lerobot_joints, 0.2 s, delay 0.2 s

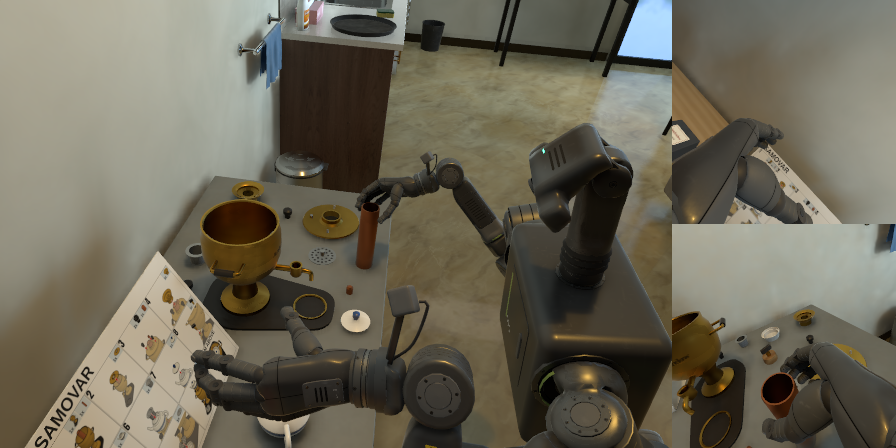R joints -11 34 57 126 72 -75 46, 375 -452 181, 51 61 -61, 77 -64 0, 63, tips 15 8 125, 21 86 126, 4 85 125, -12 85 122, -26 83 111. L joints 66 46 -8 135 41 -97 117, 490 242 465, 73 -64 -24, -66 -75 -1, 96, tips 15 12 123, 21 -106 124, 4 -106 125, -13 -107 122, -28 -104 102. Torso joints 196. Base. Camera 362 611 921, 8 -80 -60, -99 -14 6
{"right_j1.pos": -11.0, "right_j2.pos": 33.7, "right_j3.pos": 57.0, "right_j4.pos": 125.5, "right_j5.pos": 72.3, "right_j6.pos": -75.1, "right_j7.pos": 45.7, "right_grip.pos": 66, "right_thumb_x.pos": 15.1, "right_thumb_y.pos": 7.6, "right_thumb_z.pos": 124.7, "right_index_x.pos": 20.9, "right_index_y.pos": 86.0, "right_index_z.pos": 125.8, "right_middle_x.pos": 4.1, "right_middle_y.pos": 84.9, "right_middle_z.pos": 125.3, "right_ring_x.pos": -12.4, "right_ring_y.pos": 85.0, "right_ring_z.pos": 121.7, "right_little_x.pos": -26.4, "right_little_y.pos": 83.3, "right_little_z.pos": 110.7, "left_j1.pos": 66.4, "left_j2.pos": 45.5, "left_j3.pos": -7.9, "left_j4.pos": 135.3, "left_j5.pos": 40.6, "left_j6.pos": -96.7, "left_j7.pos": 116.6, "left_grip.pos": 100, "left_thumb_x.pos": 15.1, "left_thumb_y.pos": 12.0, "left_thumb_z.pos": 123.1, "left_index_x.pos": 21.1, "left_index_y.pos": -105.6, "left_index_z.pos": 124.2, "left_middle_x.pos": 4.0, "left_middle_y.pos": -106.2, "left_middle_z.pos": 125.3, "left_ring_x.pos": -12.6, "left_ring_y.pos": -106.9, "left_ring_z.pos": 121.5, "left_little_x.pos": -28.1, "left_little_y.pos": -104.4, "left_little_z.pos": 102.2, "t1.pos": 196.0, "forward.pos": 0.0, "left.pos": 0.0, "turn_left.pos": 0.0}

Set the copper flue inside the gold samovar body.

{"right_j1.pos": -11.0, "right_j2.pos": 33.7, "right_j3.pos": 57.1, "right_j4.pos": 125.5, "right_j5.pos": 72.3, "right_j6.pos": -75.2, "right_j7.pos": 45.6, "right_grip.pos": 54, "right_thumb_x.pos": 15.1, "right_thumb_y.pos": 13.3, "right_thumb_z.pos": 124.7, "right_index_x.pos": 20.9, "right_index_y.pos": 80.5, "right_index_z.pos": 125.8, "right_middle_x.pos": 4.1, "right_middle_y.pos": 77.0, "right_middle_z.pos": 125.4, "right_ring_x.pos": -12.3, "right_ring_y.pos": 77.7, "right_ring_z.pos": 121.7, "right_little_x.pos": -27.4, "right_little_y.pos": 90.3, "right_little_z.pos": 108.7, "left_j1.pos": 66.4, "left_j2.pos": 45.5, "left_j3.pos": -7.9, "left_j4.pos": 135.3, "left_j5.pos": 40.6, "left_j6.pos": -96.7, "left_j7.pos": 116.6, "left_grip.pos": 100, "left_thumb_x.pos": 15.0, "left_thumb_y.pos": 12.0, "left_thumb_z.pos": 123.1, "left_index_x.pos": 21.1, "left_index_y.pos": -105.6, "left_index_z.pos": 124.2, "left_middle_x.pos": 4.0, "left_middle_y.pos": -106.2, "left_middle_z.pos": 125.3, "left_ring_x.pos": -12.6, "left_ring_y.pos": -106.9, "left_ring_z.pos": 121.5, "left_little_x.pos": -28.1, "left_little_y.pos": -104.4, "left_little_z.pos": 102.2, "t1.pos": 196.0, "forward.pos": 0.1, "left.pos": -0.2, "turn_left.pos": 0.0}
